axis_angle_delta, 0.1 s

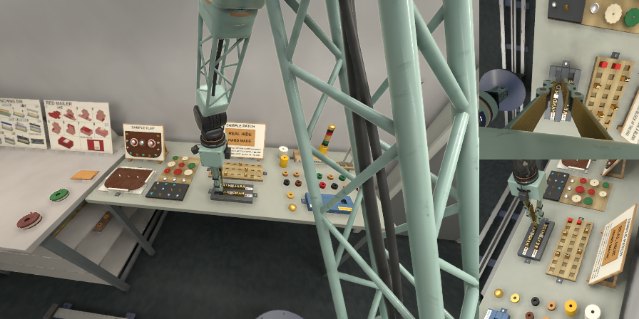R 556 368 82, 2 0 -100, 100 0 2, 16. Camera 64 220 660, 76 8 -65, 11 -99 0

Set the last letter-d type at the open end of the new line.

position: -0.4 0.1 -0.4; rotation: 0.11 0.99 0.02 1.1; gripper: 1.4
